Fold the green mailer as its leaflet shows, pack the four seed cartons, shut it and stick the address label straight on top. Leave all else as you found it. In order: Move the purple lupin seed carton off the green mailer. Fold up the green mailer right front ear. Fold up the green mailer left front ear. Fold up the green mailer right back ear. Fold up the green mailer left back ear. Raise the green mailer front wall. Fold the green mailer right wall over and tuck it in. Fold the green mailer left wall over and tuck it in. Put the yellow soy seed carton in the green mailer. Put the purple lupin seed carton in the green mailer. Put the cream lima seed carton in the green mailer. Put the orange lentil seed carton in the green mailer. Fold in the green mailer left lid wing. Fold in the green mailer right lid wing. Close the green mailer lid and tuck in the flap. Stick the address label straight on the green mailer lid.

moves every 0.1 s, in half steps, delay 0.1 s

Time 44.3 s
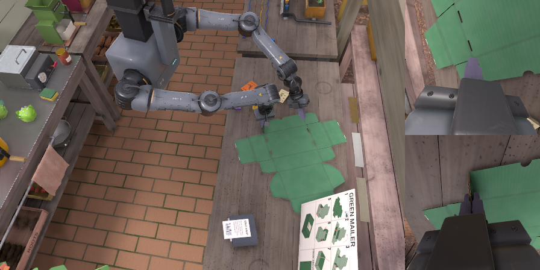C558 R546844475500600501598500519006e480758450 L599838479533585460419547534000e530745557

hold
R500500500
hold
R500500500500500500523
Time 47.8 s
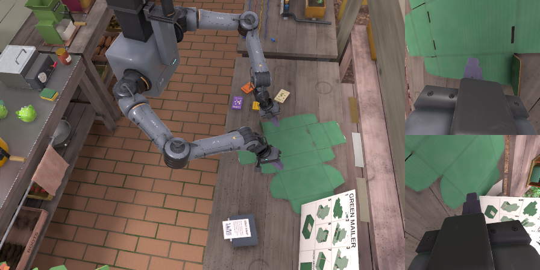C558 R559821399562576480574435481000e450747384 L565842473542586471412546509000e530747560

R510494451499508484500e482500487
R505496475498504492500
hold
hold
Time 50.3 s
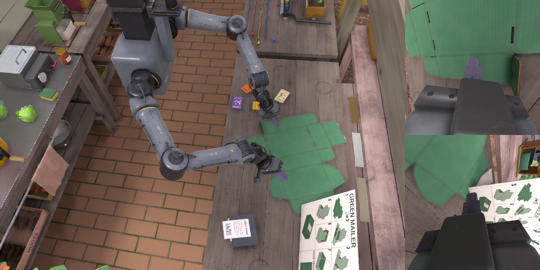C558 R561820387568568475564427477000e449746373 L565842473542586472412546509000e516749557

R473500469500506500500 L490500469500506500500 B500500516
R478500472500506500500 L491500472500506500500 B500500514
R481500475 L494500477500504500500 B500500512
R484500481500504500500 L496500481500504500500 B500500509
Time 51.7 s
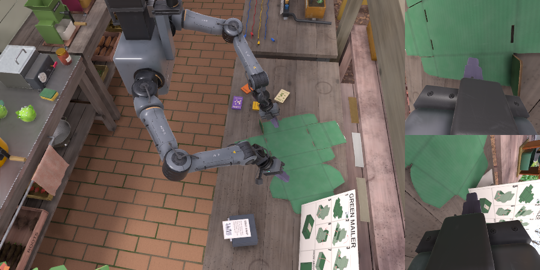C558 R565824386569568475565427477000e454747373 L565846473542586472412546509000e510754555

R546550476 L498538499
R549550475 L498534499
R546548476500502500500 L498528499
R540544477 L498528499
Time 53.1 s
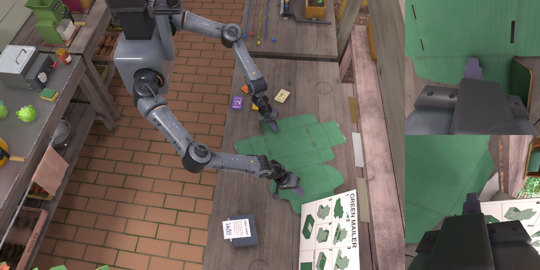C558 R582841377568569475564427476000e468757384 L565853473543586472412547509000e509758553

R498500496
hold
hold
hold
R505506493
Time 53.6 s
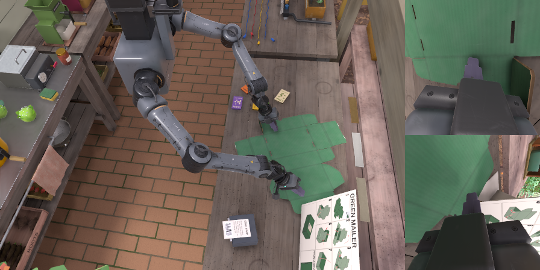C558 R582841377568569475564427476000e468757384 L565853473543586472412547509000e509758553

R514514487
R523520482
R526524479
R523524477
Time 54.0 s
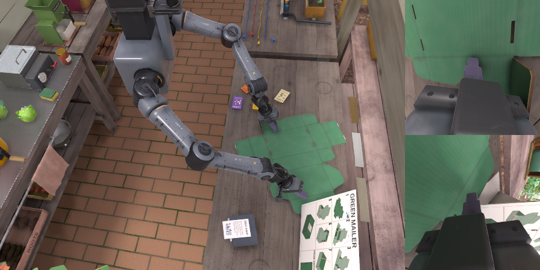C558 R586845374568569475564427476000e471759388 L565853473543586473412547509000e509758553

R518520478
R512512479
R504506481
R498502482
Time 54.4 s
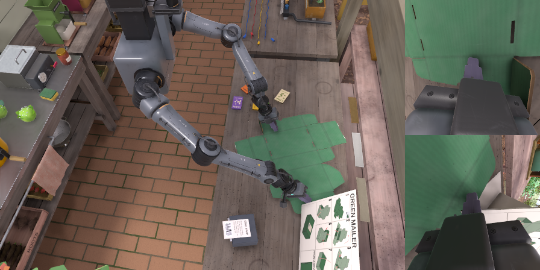C558 R590849369568569475564427476000e476764395 L565853473543586472412547509000e509758553

R495500482
R493500478498502499500
R492500473
R492500470
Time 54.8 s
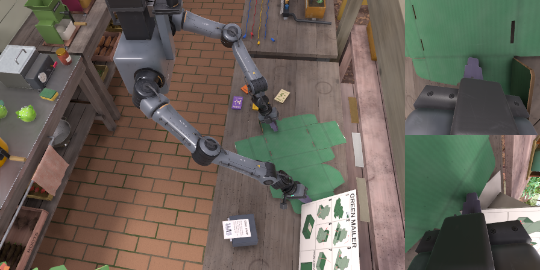C558 R590849369569568476564427476000e476764395 L565853473543586472412547509000e509758553

R490500469
hold
R491500467
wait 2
L498536499
R492500463
R491500460 L496538499
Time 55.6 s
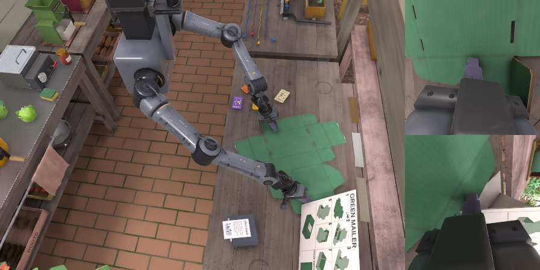C558 R590849369569568477564427476000e476764395 L565853473543586472412547509000e509758553

R492500455 L496540499
R491500453 L494540498
R492498448
R492498445
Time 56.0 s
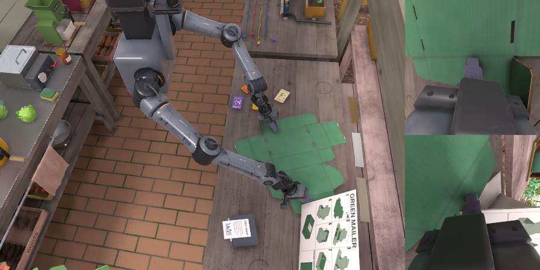C558 R590849369569568477564427476000e476765395 L565853473543585472412547508000e509758553

R492498445
R492498448
hold
R489496449 L491542503501500506500
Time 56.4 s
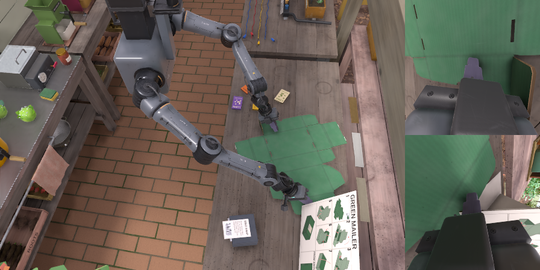C558 R591849368569568477564427476000e477765397 L565853472544585471413548508000e509758553

hold
hold
hold
hold
hold
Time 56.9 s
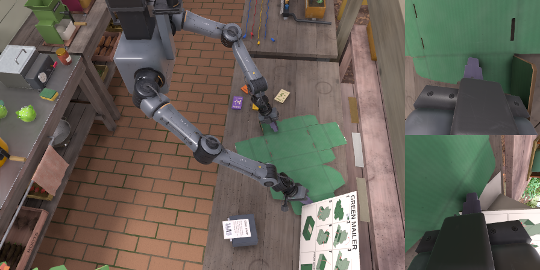C558 R591849367569569477564427476000e477765397 L565853472544585471412548508000e509758553

hold
R489496453 L491542506
R488496450
R489496449 L492542509
R490496447 L490542510
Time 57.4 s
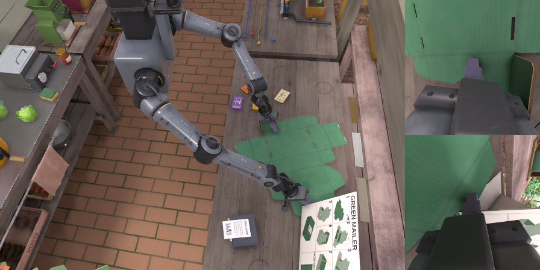C558 R591849367569569477564427476000e477765397 L565852472544585470412548508000e509758553

R489496446 L489542512
R490496444 L490542515
R490496444 L489542516
R489496446 L489542519
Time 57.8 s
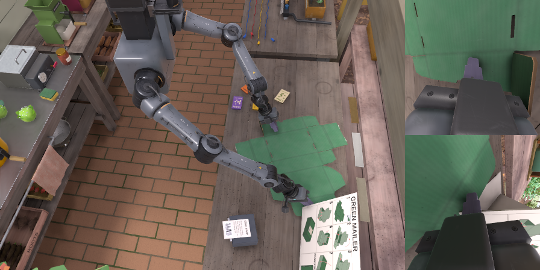C558 R591850366569569477564427476000e478766398 L565852472544584469413548508000e509758554

R488496448 L488542521
hold
hold
hold
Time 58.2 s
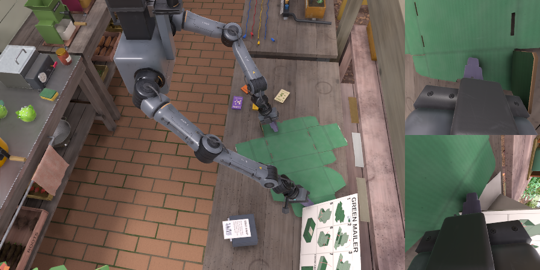C558 R591850365569569477564427476000e478766399 L565852472544584468413548508000e509758555

hold
hold
hold
hold
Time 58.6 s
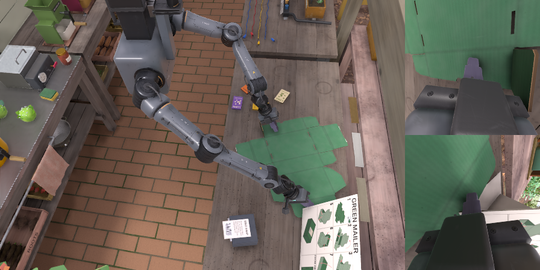C558 R591850364569569477564427476000e478766399 L565852472544584468413548508000e509758555

hold
hold
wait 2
R488496465
R491496472 L488540521
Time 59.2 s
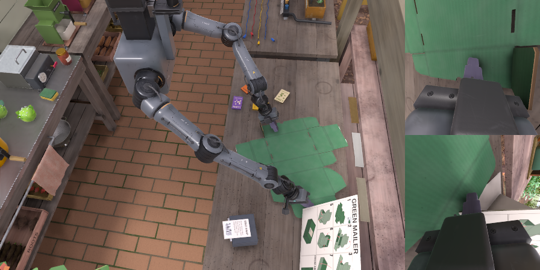C558 R591850364569569477564427476000e478766399 L565852472544584468413548508000e509758555

R492498480 L489532519
R494498488 L491520516
R495500494 L492500511e502488490
R496502499 L494480508503498507540
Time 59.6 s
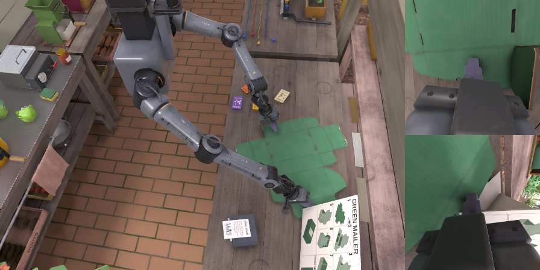C558 R591849363569568475564427476000e478766399 L565852472543585470412547508000e509758555

R498502503 L495458511496494512500
R503500507 L498440513490492518500
L492436521486490524500
L482440526482488529500
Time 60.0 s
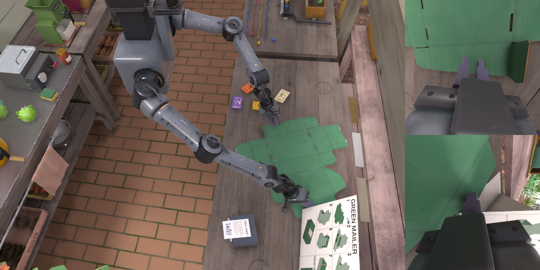C558 R591849364569568474564427476000e478766399 L564842475535588468408538502024e511753559

L465454519482488529500
L452466510482488529500e503494548
L440484499482488529500e500506539
L437498493483488527500e496518534
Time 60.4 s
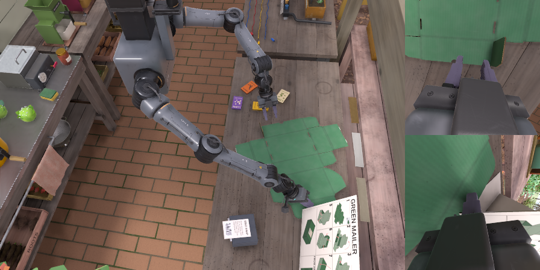C558 R591849364569568474564427476000e479766399 L555832479520589458402516489040e513749572

L447516485487490522500
L469532478490494515500
L491544472494496508500
L503552471
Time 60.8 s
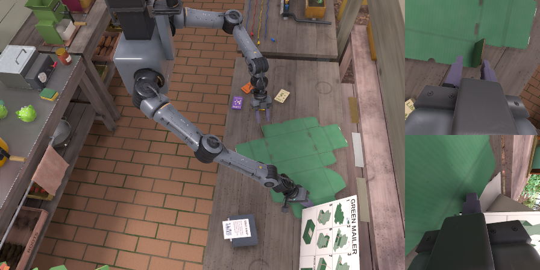C558 R591849364568568474564427476000e479766399 L546837475510587451402501482040e511755576

L506554470
L507548473500502500460
L505542479
L504530483
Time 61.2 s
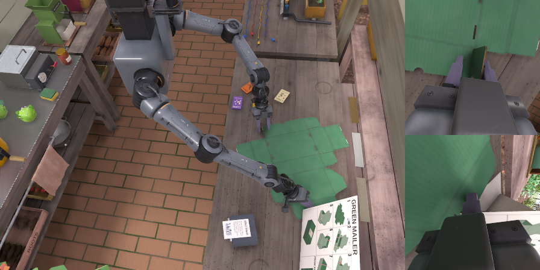C558 R591849364569568474564427476000e479766399 L547848469508587451402499482040e510761567

L503516492
L502506497
hold
L500504500
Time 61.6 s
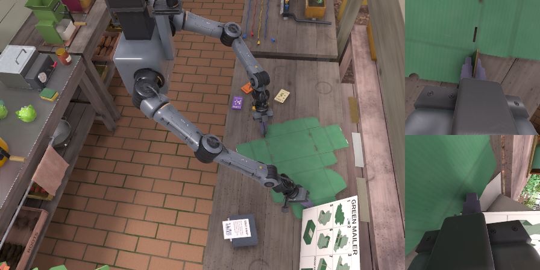C558 R591849364569568474564427476000e479766399 L548851467508587451402499482007e509763563

L500508500
L500514500
L500522500
L500532500
L500536500501498498500
L499534502
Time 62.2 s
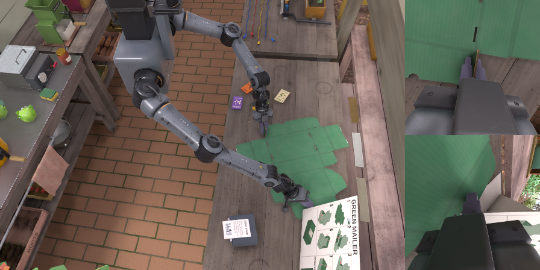C558 R591849364569568474564427476000e479766399 L548851467508586450402499482007e508764562

L496532502
hold
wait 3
R497500501
hold
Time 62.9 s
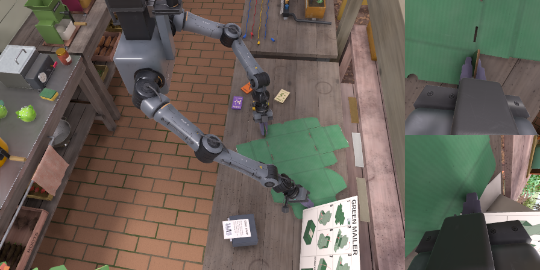C558 R591850364569568474564427476000e479766399 L548852467509586451402500482007e508765562

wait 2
R496502499
hold
R497500498
R499500494
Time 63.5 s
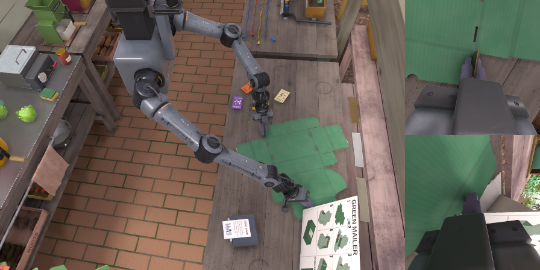C558 R591850365569568474564427476000e478766399 L548852467509586451402500482007e508765562

R500500490
R498502489
R499502487 L497532505
R497500486
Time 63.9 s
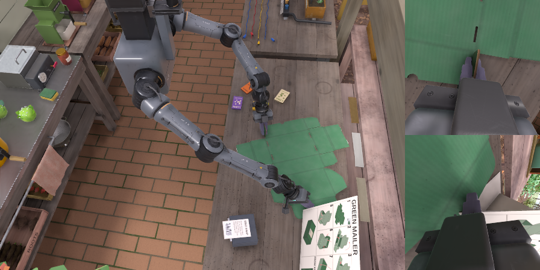C558 R591849363569568474564427476000e479767400 L548852467509586451402500482007e508765562

R494500484 L496532509
R493500478 L495534511
R493500475 L494534515
R492500470 L495536518
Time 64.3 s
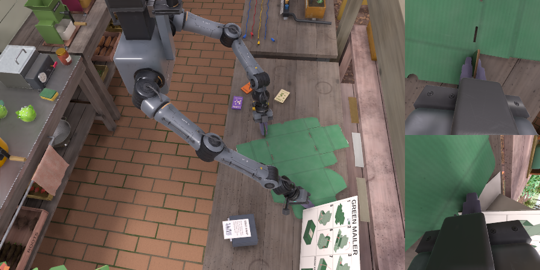C558 R592850363569568476564427476000e480767401 L548852467509586450402500482007e508765562

R488500465 L492536521
R487500459 L493536524
R485500455 L492538529
R484500450 L491538530
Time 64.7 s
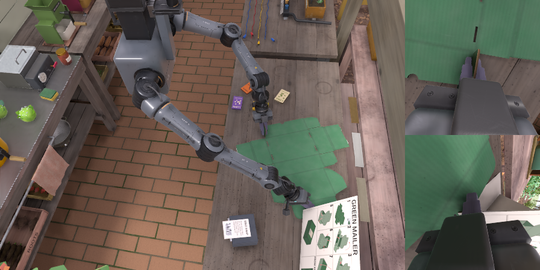C558 R592850363569568477564427477000e480767401 L548852467510586450402501482007e508765563

R482500446 L492540533
R481500440 L491540538
R480500437 L490542539e497508518
R478500434 L490542542e499506516
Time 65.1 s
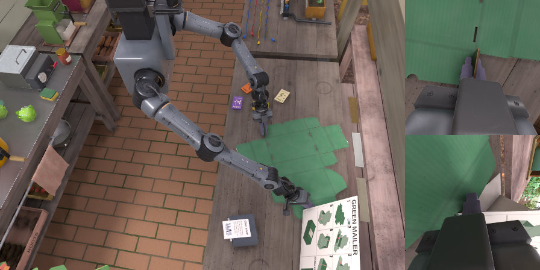C558 R592850363570568478564427477000e480768401 L548852467510585448402501482007e508766565

R497500498500500500510 L497502498500500500500
R495500497500500500505
hold
hold
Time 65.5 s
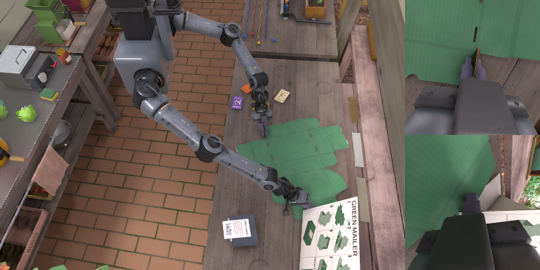C558 R591850362570568478564427477000e479768400 L548852466511584447402502482007e508765565

hold
L498502503
hold
R497502501
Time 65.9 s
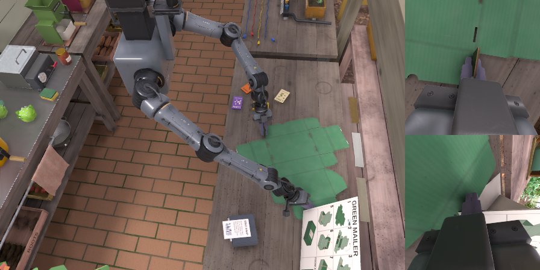C558 R592849362570568478564427477000e480768401 L548852466511584447402502482007e508765565

R489494505 L498500503
R482482509
R477466508498502499500 L500498500
R478452504498502496500
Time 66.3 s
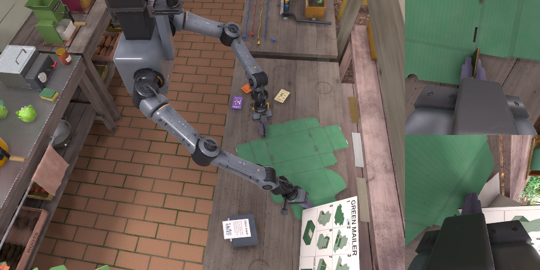C558 R589847363570568478564427477000e476765395 L547852466511584447402501482007e508765565

R486438493497502493500 L497498501
R495428479496504492500 L491498503
R502420472494506491500 L482498509
R504422469495508489500e482464477 L476500513
